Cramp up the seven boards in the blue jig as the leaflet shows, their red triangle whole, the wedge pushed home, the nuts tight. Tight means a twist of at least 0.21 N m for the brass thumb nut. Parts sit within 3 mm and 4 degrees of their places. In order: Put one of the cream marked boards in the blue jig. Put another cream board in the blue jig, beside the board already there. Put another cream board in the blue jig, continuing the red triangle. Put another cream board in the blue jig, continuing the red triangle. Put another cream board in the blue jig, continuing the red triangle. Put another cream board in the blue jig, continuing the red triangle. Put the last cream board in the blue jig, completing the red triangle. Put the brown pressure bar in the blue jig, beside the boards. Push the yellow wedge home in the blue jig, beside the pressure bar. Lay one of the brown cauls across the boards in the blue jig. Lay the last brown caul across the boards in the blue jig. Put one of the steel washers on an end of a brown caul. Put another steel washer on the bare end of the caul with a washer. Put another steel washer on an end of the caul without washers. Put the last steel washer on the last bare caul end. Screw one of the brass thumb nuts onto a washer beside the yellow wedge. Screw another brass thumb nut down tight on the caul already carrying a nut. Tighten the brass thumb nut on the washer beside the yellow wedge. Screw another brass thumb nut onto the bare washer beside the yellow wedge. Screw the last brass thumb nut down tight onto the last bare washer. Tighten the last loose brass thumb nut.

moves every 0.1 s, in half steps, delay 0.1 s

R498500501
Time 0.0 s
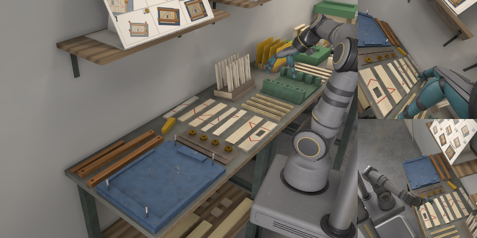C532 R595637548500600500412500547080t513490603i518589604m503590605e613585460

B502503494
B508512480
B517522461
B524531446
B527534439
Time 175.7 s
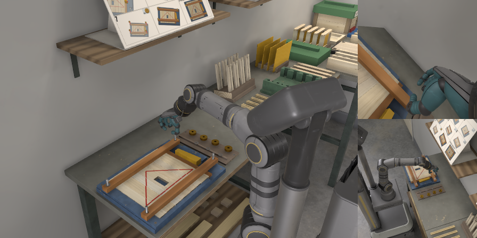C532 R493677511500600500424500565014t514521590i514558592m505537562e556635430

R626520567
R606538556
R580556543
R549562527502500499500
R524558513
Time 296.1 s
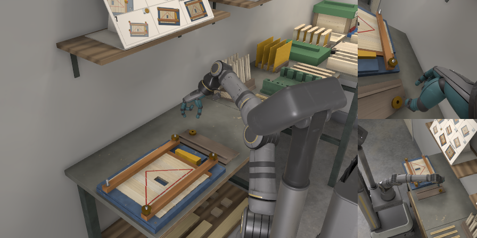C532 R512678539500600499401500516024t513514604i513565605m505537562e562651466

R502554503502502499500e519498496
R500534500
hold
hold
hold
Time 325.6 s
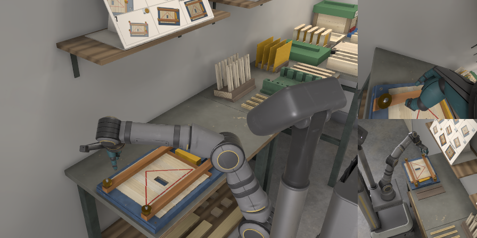C532 R452673466499600500489500599022t512515605i512564605m505536562e535639433

R549498555500450500500
R548500553500448500500
R546500554500448500500
R546500554500448500500
R545498552500450500500
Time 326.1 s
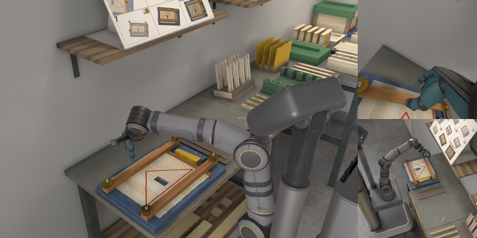C532 R461674477499600500455500589022t512515605i512564605m505536562e549635427

R545498552500450500500
R545498552500450500500
R545498552500448500500
R544500550500448500500
R544500550500448500500
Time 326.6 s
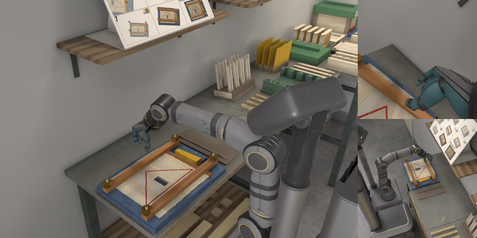C532 R469673486499600499430500571022t512515605i512564605m505536562e554635425

R544500550500448500500
R543500551500448500500
R544500550500448500500
R545500552500448500500
R545500552500448500500
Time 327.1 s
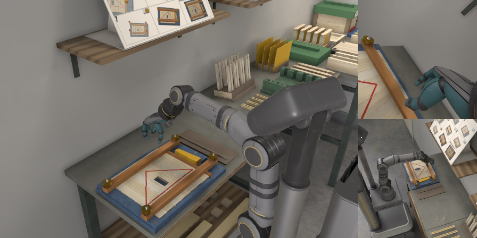C532 R478674495500600499409500542022t512515605i512564605m505536562e554635428

R546500554501448502500
R547500556501450502500
R550500556502450499500
R551500558502448499500
R551506558500448500500
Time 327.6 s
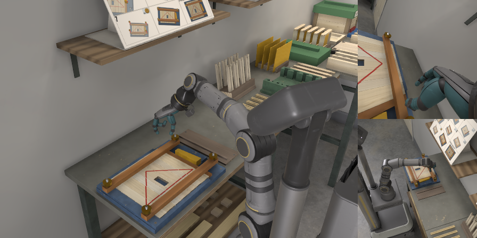C532 R487673506500600500400500509022t512515605i512564605m505536562e551636437

R550516556500450500500
R543532549500458500500
R531552535500470500500
R518564522
R508562509
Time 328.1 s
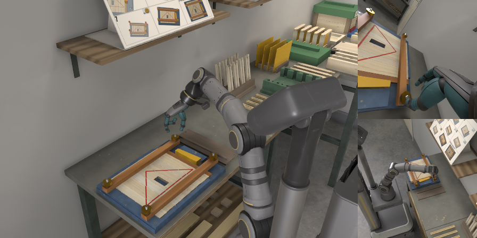C532 R496679516500600500402499479022t512515605i512564605m505536562e548641451

R502548503
R500528500
R500514500
hold
hold
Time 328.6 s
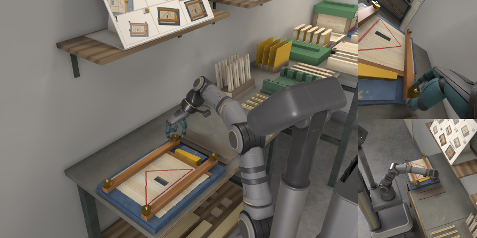C532 R496687516500600500403499478022t512515605i512564605m505536562e548642452

hold
R499500503t500502500i500498500
R498500504502502499500t500506500i500494500
R498500504502504499500
R498500501502506499500t500506500i500494500
R500500500500508500500t500505500i500500499
R501500502500512500500t500505500i500501500
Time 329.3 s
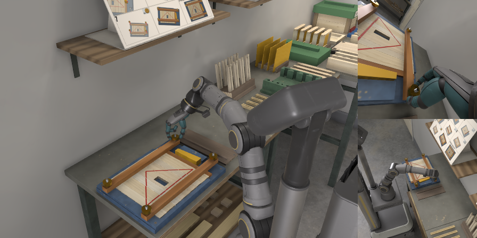C532 R496687517500600500402500479015t512521605i512560606m505536562e548642452

R501500502500534500500t501507498i501490498
R498500501500560500500t502520493i503475493m500500498
R500500500500582500500t504532485i506464484m500500497
R501498502500592500500t506535482i507463481
R501498502500594500500m500500497
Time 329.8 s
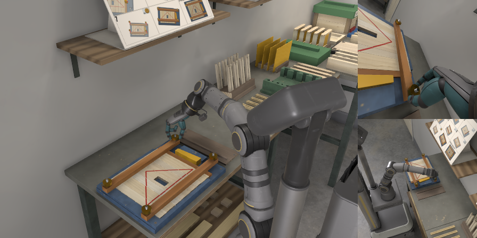C532 R496687517500600500400500506011t511524604i512557605m505536560e550639445

R501498502500594500500
R501498502500594500500m500500497
R501498502500594500500
R501498502502596499500
R501498502503592501500i506464481m500500498
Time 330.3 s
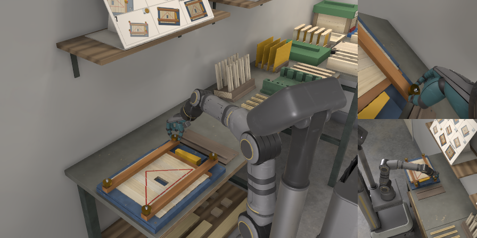C532 R496687517500600499424501565010t511524604i514557605m505536556e553635433

R502498503503576501500
R504498502503558501500
R504498502500542500500t508535482m500501498
R504498502500536500500
R504498502499534498500
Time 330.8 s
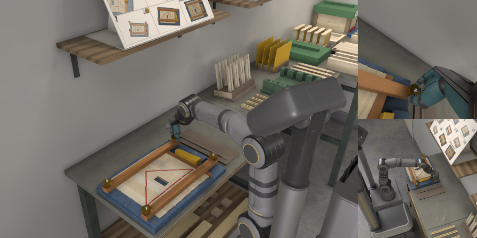C532 R496687517500600501464499593010t511524604i514557605m505537554e554635429

R503498501499536498500
R503498501499552498500
R503498501500570500500
R503498501500586500500
R504498502500592500500
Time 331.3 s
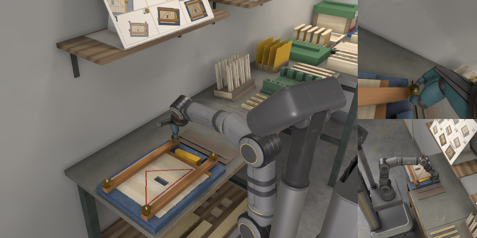C532 R496687517500600500492500600011t512524604i514557605m505537553e552635431

R503498501500578500500
R504498502499560498500
R503498501499544498500
R504498500499536498500
R504498500500534500500t509536482i506466482
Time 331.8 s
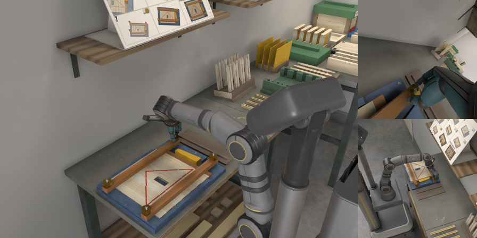C532 R496687517500600500540500592011t511523604i514556605m505537553e545637437

R504498500500532500500
R504498500498532501500
R504498500497532499500
R504498500497534499500
R504498500499534498500
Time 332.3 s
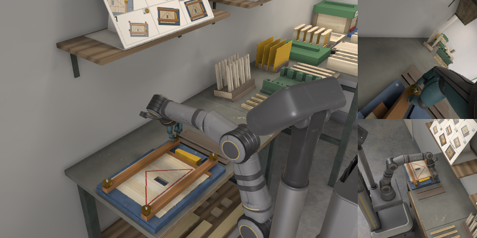C532 R496687517500600501559500581011t511523604i513556605m505537553e541639441

R504498500500534500500
R504498500500534500500
R504498500498534501500
R504498500497532499500e481518527
R504498500497532499500t510536481
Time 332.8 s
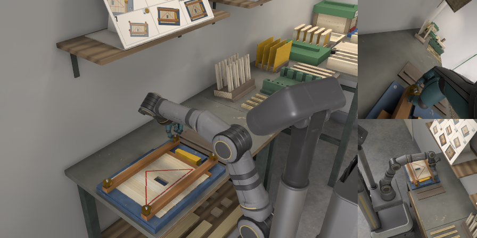C532 R496687517500600501577499564011t511523604i513556605m505537553e535643445

R504498500497532499500
R504498500500534500500
R503498498500538500500
R502498499500554500500
R502498499498566501500
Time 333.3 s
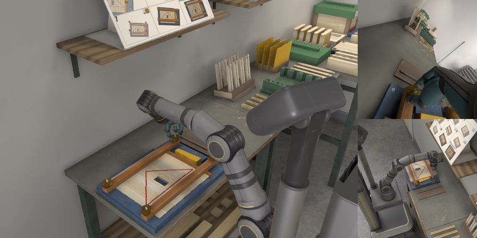C532 R496687517500600501589499545012t512522604i513556605m505537553e531647450

R502498499497558499500
R503498498
hold
hold
hold
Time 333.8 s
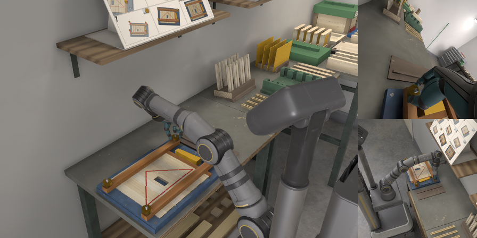C532 R496687517501600501598499519011t511522604i513556605m505537553e526653455

R502498499500500500500
hold
hold
Rt512537481i506468483
R500498500500500500500
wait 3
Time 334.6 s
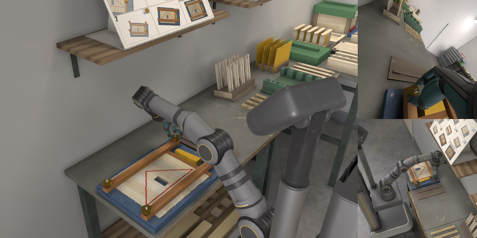C532 R496687517501600501598499520011t511522604i513556605m505537553e526652455

Rt512537482i505468484
R503498498498500501500t507519495i502484495
R503498498498496501500t500499500i499500500
R503498498498492501500i499501500
R502496499498488501500t500499500i499502500
R502484499498490501500t500499500i500502500
R500468500t500498500i500503500
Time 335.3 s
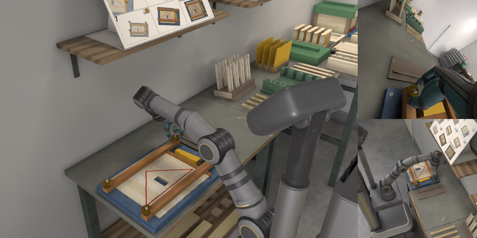C532 R496687517500600501597500523016t511519605i513558605m505537553e527651454

R500454500t501491499i500509500m500499504
R503452501499500498500t502487499i500514500m500500505e479514501
R503450501t502486500i500515500m500500506e465518488
R504456495i500509500m500500505e461514477
R505460490m500500504e462510472
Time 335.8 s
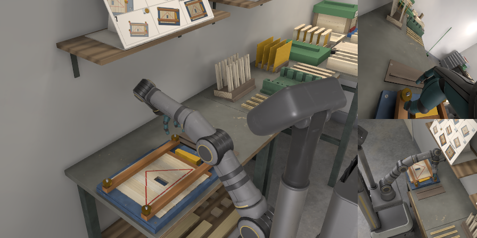C532 R496679517500600500597500526035t512507604i513572606m505537558e525652454

R512468488m500500503e462512467
R511466487e459518466
R507470489503498501500e465516472
R504474491t500501500e479508480
hold
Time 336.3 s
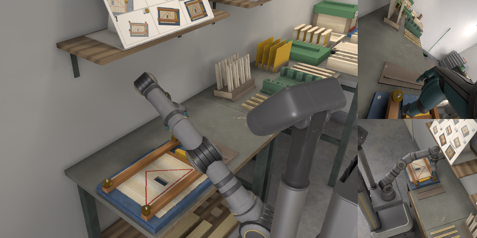C532 R498672514500600500596500527041t513502604i513576606m505537562e516656447

R504494500
hold
hold
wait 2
R512490497500490500500
R523482496500480500500
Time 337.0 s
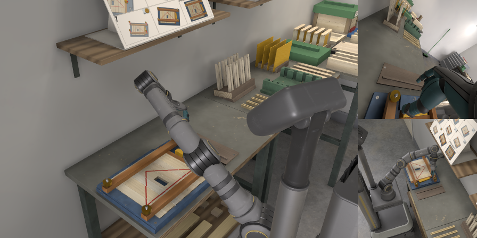C532 R498671514500600501596500527040t513503604i513576606m505537562e516655446

R537474492498466501500
R543470493498458501500
R546470491498452501500
R546468491500450500500
R544470492500452500500
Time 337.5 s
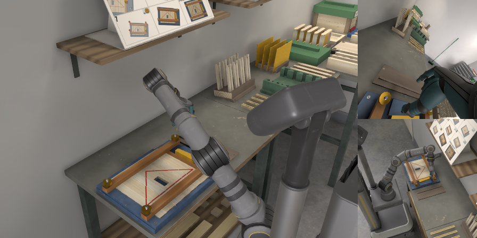C532 R504666513500600500589500546040t513503604i513576606m505537562e522647436

R540472492500456500500
R536476495500462500500
R530482496500470500500
R522488498
R512494500500490500500
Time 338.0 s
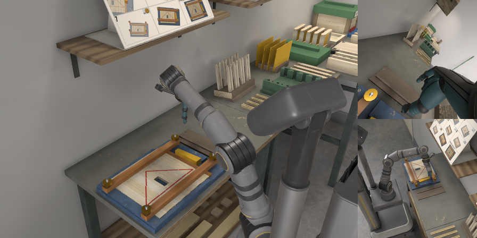C532 R512661511500600500571500570040t513503604i513576606m505537562e538638429

hold
hold
hold
hold
hold
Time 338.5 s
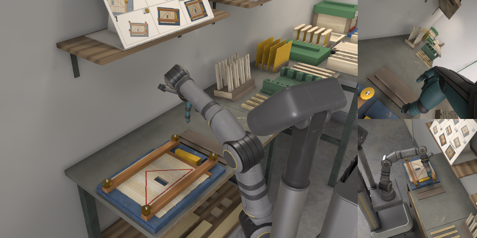C532 R514660511499600500568500573040t513503604i513576606m505537562e541637428

hold
hold
hold
hold
hold
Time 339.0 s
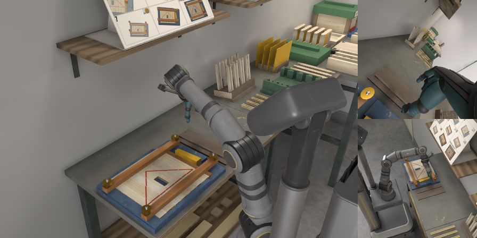C532 R514660511500600500568500573040t513503604i513576606m505537562e541637428

done
